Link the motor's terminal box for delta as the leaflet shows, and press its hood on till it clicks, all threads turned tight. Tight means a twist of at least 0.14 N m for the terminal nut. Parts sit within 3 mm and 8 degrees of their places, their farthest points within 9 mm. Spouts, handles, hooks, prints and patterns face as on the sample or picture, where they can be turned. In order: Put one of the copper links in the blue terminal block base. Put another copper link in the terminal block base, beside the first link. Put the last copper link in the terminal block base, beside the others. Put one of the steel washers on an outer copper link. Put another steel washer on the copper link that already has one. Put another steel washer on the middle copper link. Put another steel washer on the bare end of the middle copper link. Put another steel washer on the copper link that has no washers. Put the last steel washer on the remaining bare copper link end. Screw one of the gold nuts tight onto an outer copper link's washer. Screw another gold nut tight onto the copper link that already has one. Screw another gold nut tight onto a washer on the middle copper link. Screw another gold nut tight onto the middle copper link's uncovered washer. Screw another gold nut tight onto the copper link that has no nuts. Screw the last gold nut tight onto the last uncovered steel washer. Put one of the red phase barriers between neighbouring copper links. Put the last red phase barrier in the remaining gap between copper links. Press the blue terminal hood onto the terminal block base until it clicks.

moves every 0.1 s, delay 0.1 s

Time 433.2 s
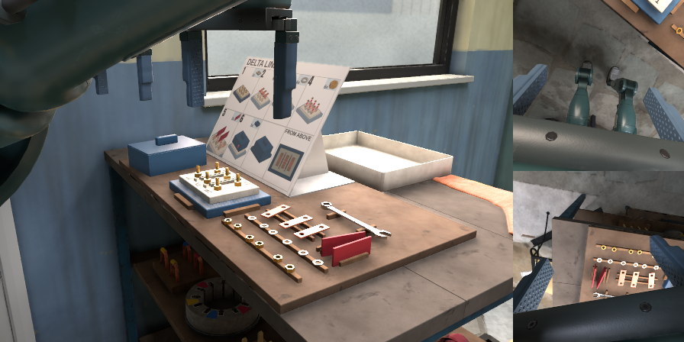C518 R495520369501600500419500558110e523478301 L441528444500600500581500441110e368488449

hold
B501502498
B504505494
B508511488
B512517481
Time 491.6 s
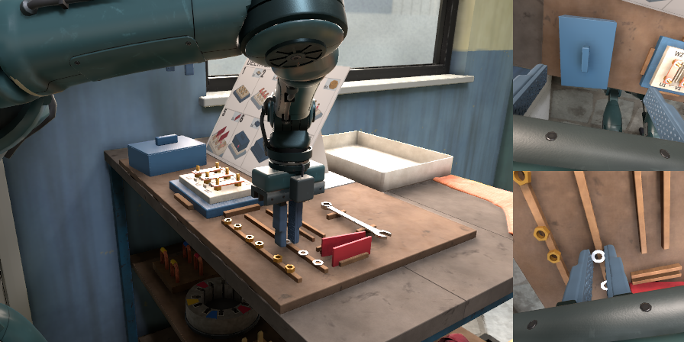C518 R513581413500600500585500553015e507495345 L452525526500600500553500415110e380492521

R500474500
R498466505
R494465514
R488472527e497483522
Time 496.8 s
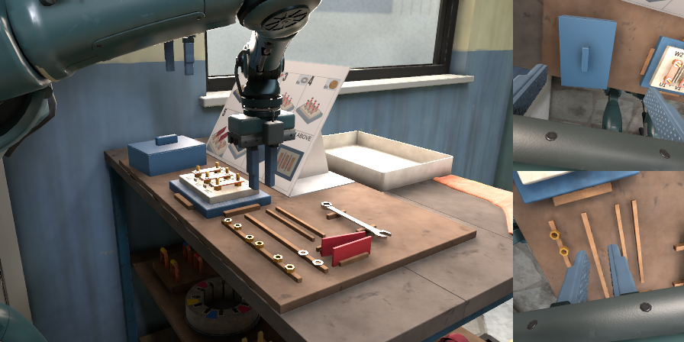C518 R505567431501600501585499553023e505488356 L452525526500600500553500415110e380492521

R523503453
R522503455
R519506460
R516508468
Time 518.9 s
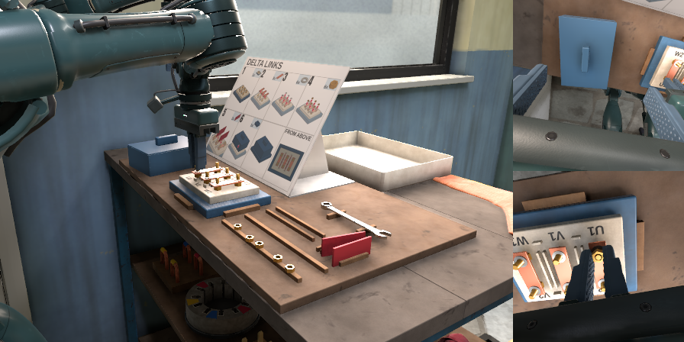C518 R468570476500600500440500580012e485501404 L452525526500600500553500415110e380492521

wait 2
R500500500500511500500
R500500500500523500500
R500500500500537500500
R500500500500548500500
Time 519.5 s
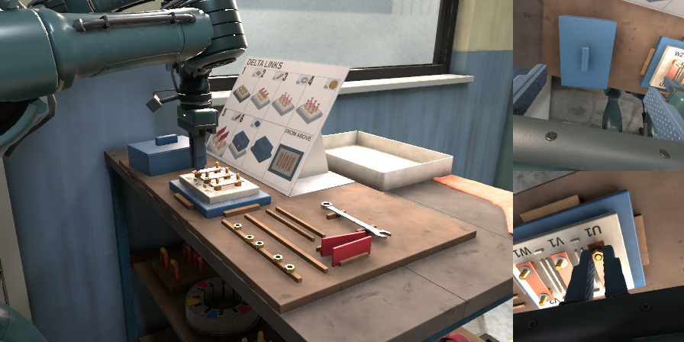C518 R468570476500600500467500594012e485500404 L452525526500600500553500415110e380492521

R500500500500553500500
R500500500500555500500
R500500500501555500500
R500500500501555500500e499492499
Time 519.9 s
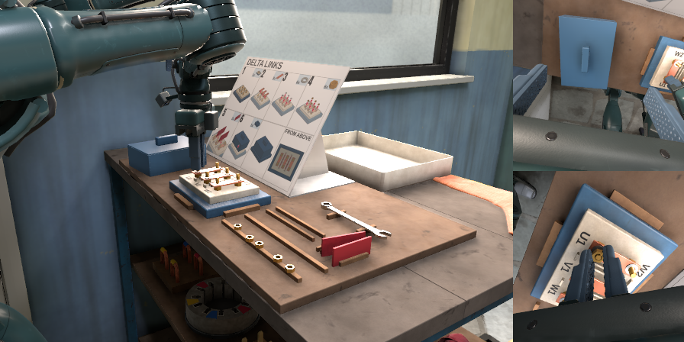C518 R468570476500600500543500590012e484499404 L452525526500600500553500415110e380492521

R500500500501554500500
R500500500501555500500
R500500500501555500500
R500500500500554500500
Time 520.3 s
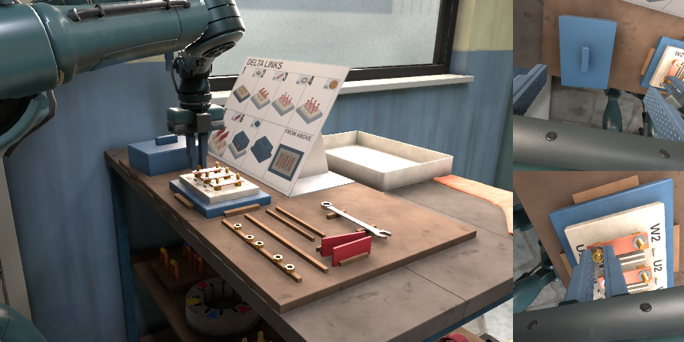C518 R468571476500600501594500533012e484496405 L452525526500600500553500415110e380492521

R500500500500555500500
R501500500501555500500e496490502
R501500500500555500500
R501500500500555500500
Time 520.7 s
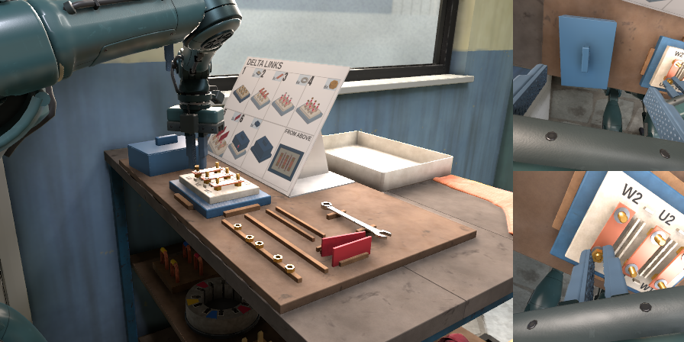C518 R468571476500600501594500465012e482493405 L452525526500600500553500415110e380492521

R501500500500555500500
R501499500500554500500
R501499500501555500500
R501499500501555500500e499497501
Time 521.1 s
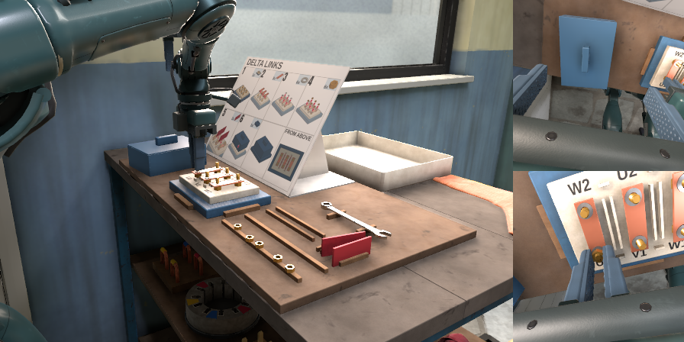C518 R468571476500600500531500405012e480489406 L452525526500600500553500415110e380492521

R501499500500555500500
R501500500500555500500e501502499
R501500500500554500500
R501499500500553500500
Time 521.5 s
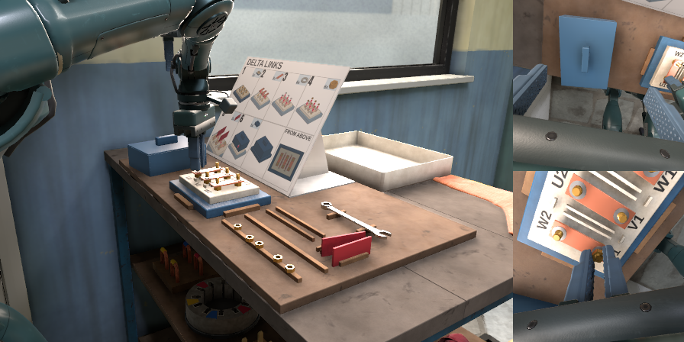C518 R468571476500600500464500407012e480489406 L451525526500600500553500415110e380492521

R501499500500544500500
R501499500500532500510
R501499500500518500507
hold
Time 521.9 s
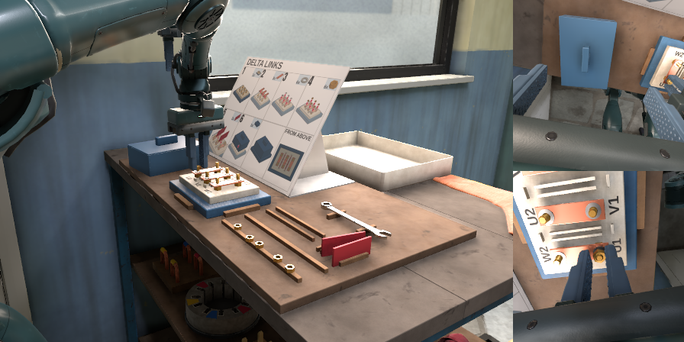C518 R468570476500600500418500443022e478487407 L452525526500600500553500415110e380492521

hold
R500501500500498500500
R500501500500488500500
R500500500500476500500
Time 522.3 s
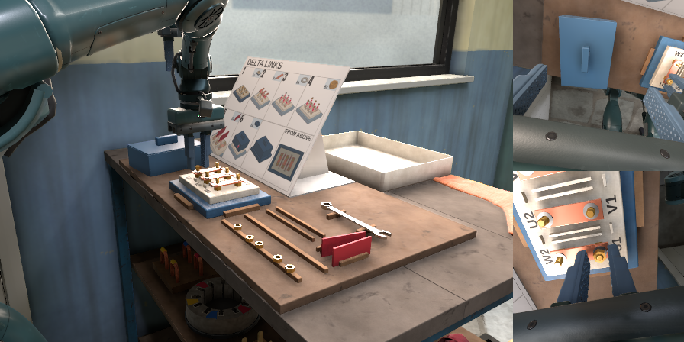C518 R468571476500600500421500438019e479488407 L452525526500600500553500415110e380492521

R499500500500462500500
R499500500500451500500
R500500499500446500500
R501500500500445500500
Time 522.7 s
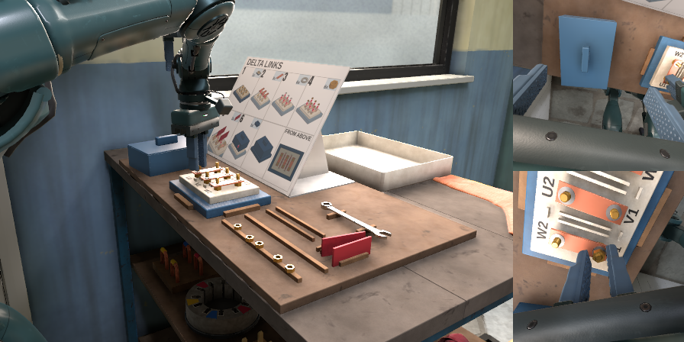C518 R468571476500600500465500406019e480490406 L452525526500600500553500415110e380492521

R500500500500445499500
R500501500500445499500
R500500500500444500500
R500500500499445500500
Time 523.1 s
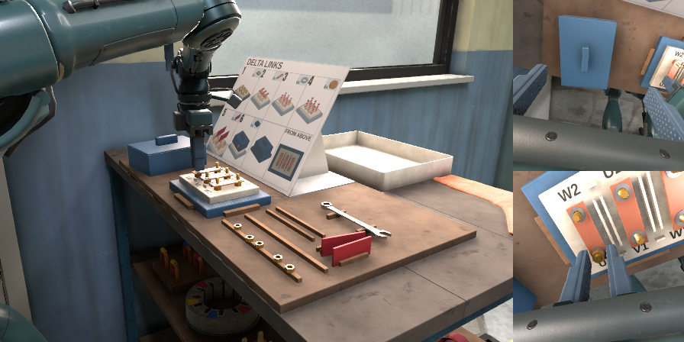C518 R468571476500600501552500415019e483494405 L452525526500600500553500415110e380492521

R500500500500444500500
R499500500500445500500
R500500500500444500500
R500500500500445500500
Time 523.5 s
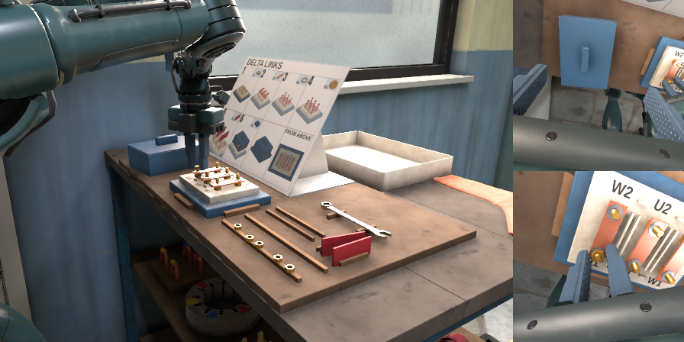C518 R468570476500600501598500479019e484497404 L452525526500600500553500415110e380492521

R500501500500445500500
R500500500500444500500
R500500500499445500500
R500500500499445500500
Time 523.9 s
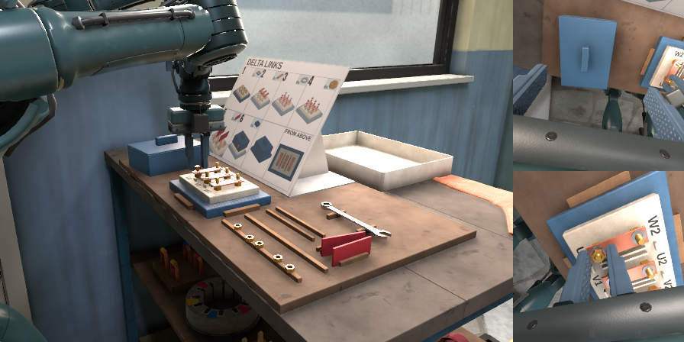C518 R468571476500600500584500555019e485500404 L452525526500600500553500415110e380492521

R499501500500444500500
R500500500500444500500
R500500500500444500500
R500500500500444500500e500501501
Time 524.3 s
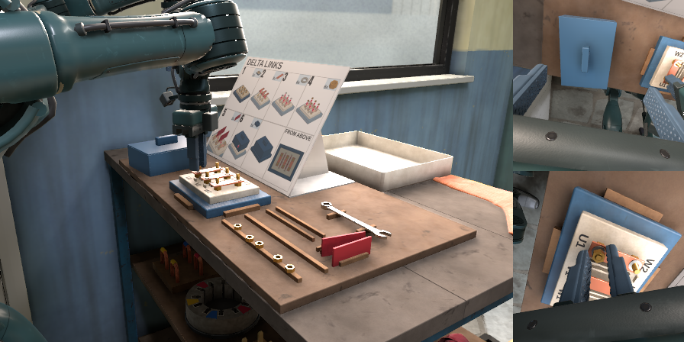C518 R468571476500600500527500596019e485502404 L452525526500600500553500415110e380492521

R500500500500445500500
R500500500500445500500
R500500500500444500500
R500500500500446500500
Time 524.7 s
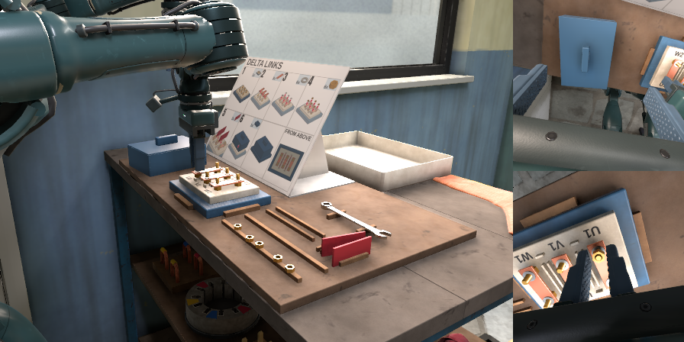C518 R468571476500600500441500581019e486503404 L452525526500600500553500415110e380492521

R499500500499456500500
R500500500499467500500
R500500500500482500500
hold
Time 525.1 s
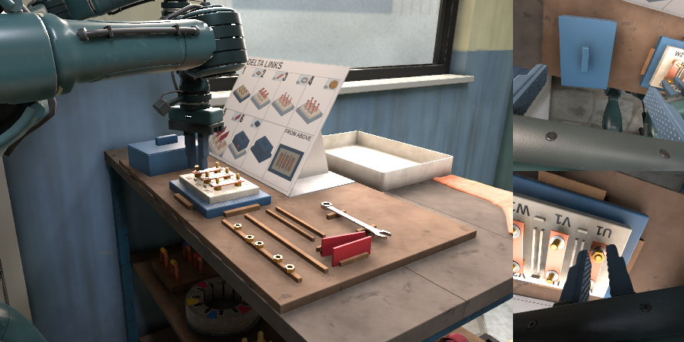C518 R468571476500600500410500543019e486504404 L452525526500600500553500415110e380492521

hold
R500500500500500500489
hold
hold
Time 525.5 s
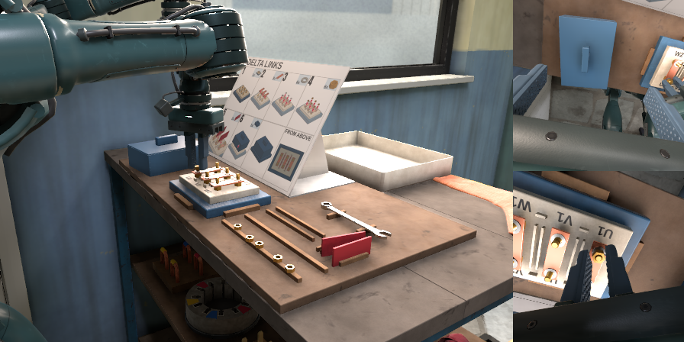C518 R468571476500600500409500542013e486504404 L452525526500600500553500415110e380492521

hold
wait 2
R500500500500512500500
R500500500500525500500
R500500500500538500500
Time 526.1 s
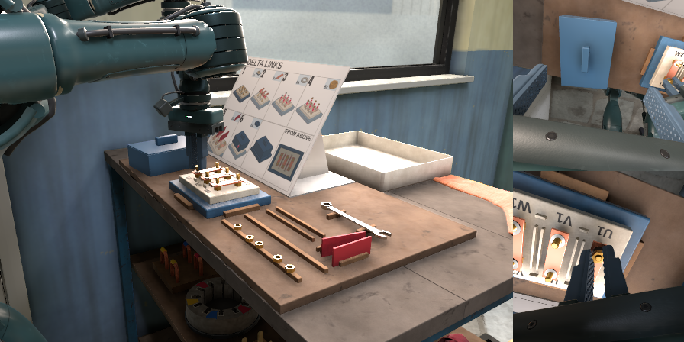C518 R468571476500600500415500553012e486504404 L452525526500600500553500415110e380492521

R500500500501548500500
R500500500501554500500
R500500500500556500500e499494500
R500500500500556500500
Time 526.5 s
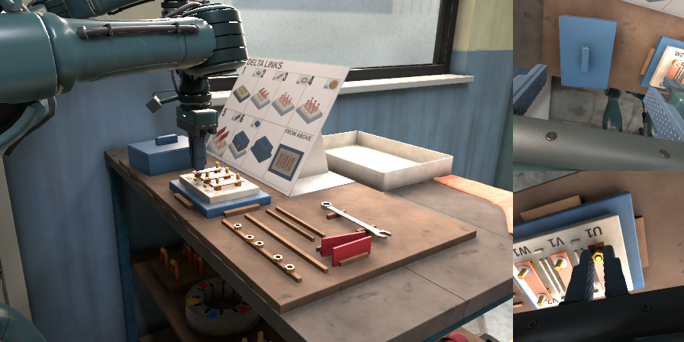C518 R468571476500600500469500595012e485503404 L452525526500600500553500415110e380492521

R500500500500555500500
R500500500500556500500
R500500500500555499500
R500500500500556499500
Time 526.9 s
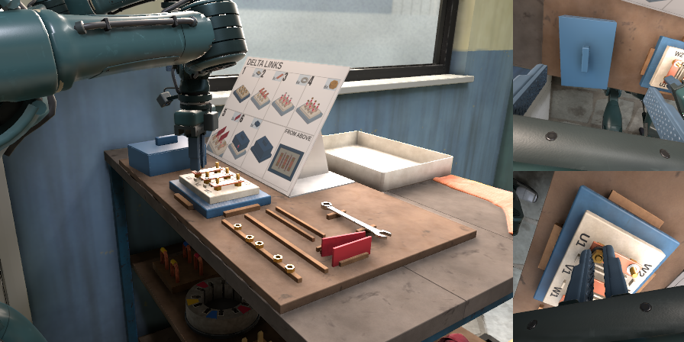C518 R468571476500600500547500588012e485501404 L452525526500600500553500415110e380492521

R500500500500556500500
R500500499501556500500
R500500499500555499500e498491500
R500500499500555500500
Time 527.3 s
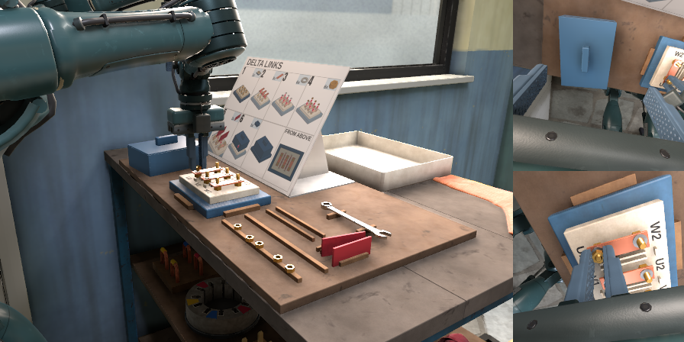C518 R468571476500600501596500527012e485499404 L452525526500600500553500415110e380492521

R500500499500556500500
R500500499500556500500
R500500499500556500500
R500500500500555500500
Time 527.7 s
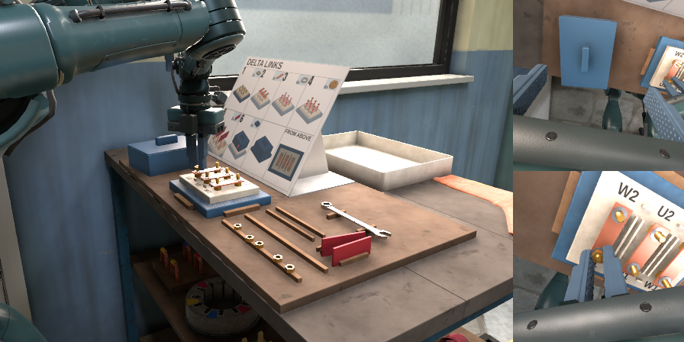C518 R468571476500600500586500449012e484496405 L452525526500600500553500415110e380492521

R500500500500556500500
R500500500500556500500
R500500500500555500500
R500500500501556500500e495489502
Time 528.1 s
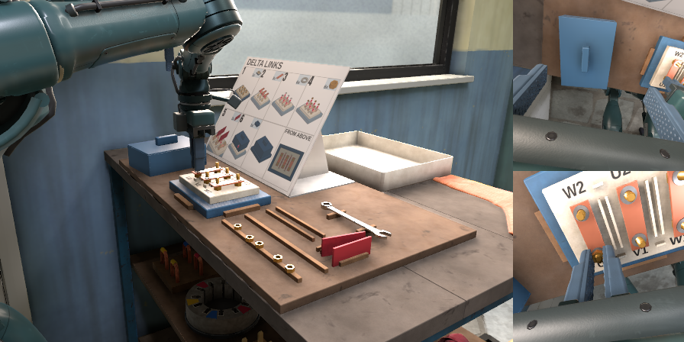C518 R468571476500600500523500403012e482494406 L452525526500600500553500415110e380492521

R500500500501555500500
R500500500500556500500
R500499500500554500500
R501499500500545500500
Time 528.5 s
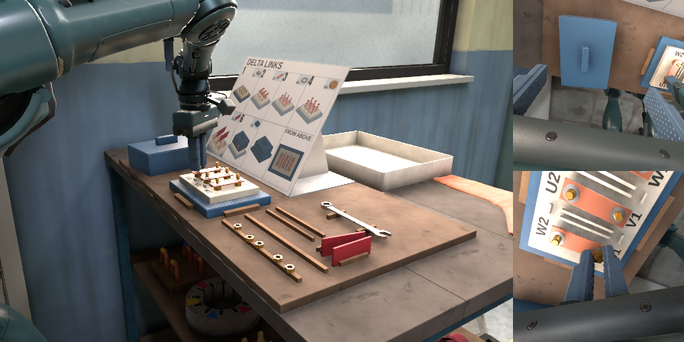C518 R468571476500600500446500416012e480490406 L452525526500600500553500415110e380492521

R501499500500533499510
R501499500500517499507
hold
hold
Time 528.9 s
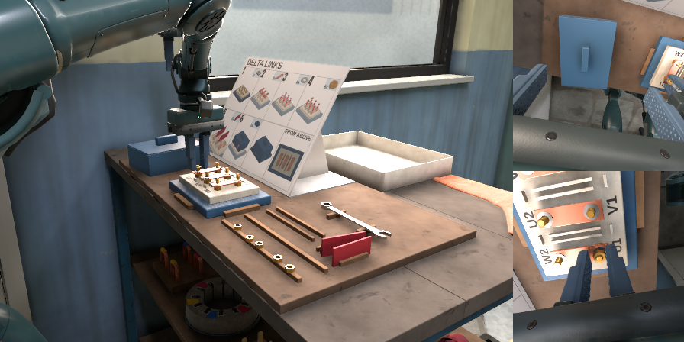C518 R468571476500600500418500443019e479488407 L452525526500600500553500415110e380492521

R500500500500498500500
R500500500500489500500
R499501500500477500500
R499501500500462500500
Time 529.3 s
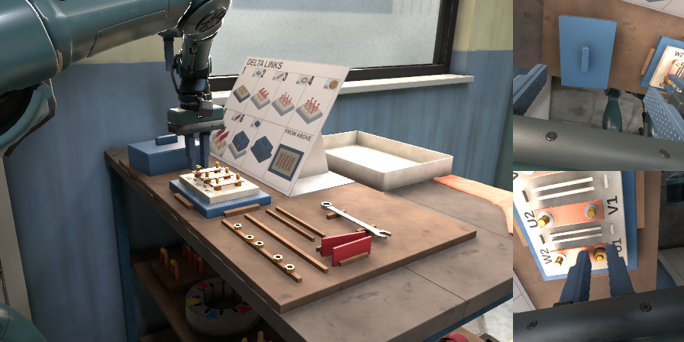C518 R468571476501600500424500435019e479489407 L452525526500600500553500415110e380492521

R500500500500451500500
R500500500500446500500
R500500500499445500500
R500500500499444500500
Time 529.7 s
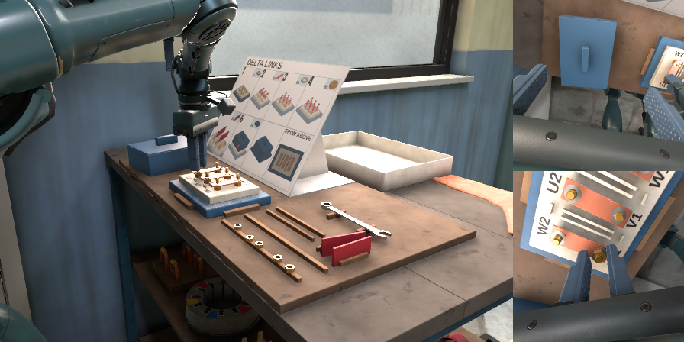C518 R468571476500600500484500401019e482493406 L452525526500600500553500415110e380492521

R500500500500444500500
R500501500500444500500
R500500500500444500500
R500500500500445500500
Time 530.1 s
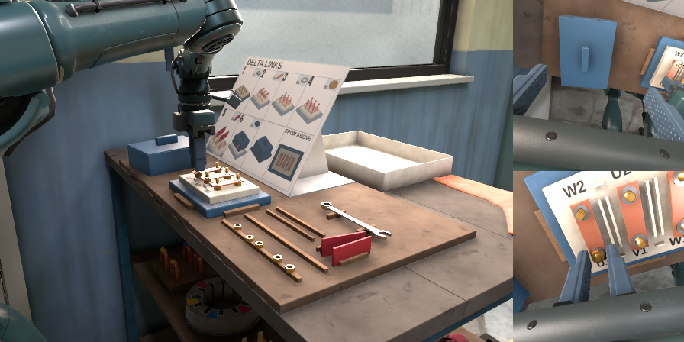C518 R468571476500600500561500421019e483496405 L452525526500600500553500415110e380492521

R500500500500445500500
R500500500500445500500
R500500500500445500500
R499500500500444500500
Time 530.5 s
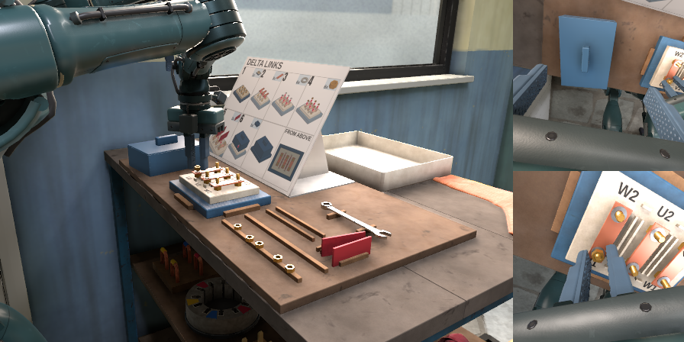C518 R468571476500600500598500478019e484498404 L452525526500600500553500415110e380492521

R500500500499444500500
R500501500499444500500
R500501500500445500500
R500500500500444500500e501502499
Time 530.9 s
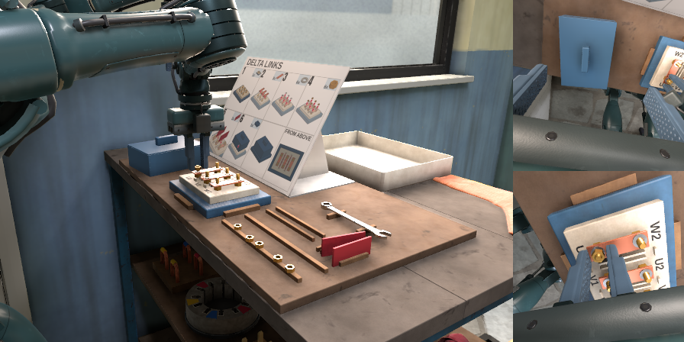C518 R468571476500600500577500564019e485501404 L452525526500600500553500415110e380492521

R500500500500444500500
R500500500500444500500
R500500500500445500500
R500500500500445500500
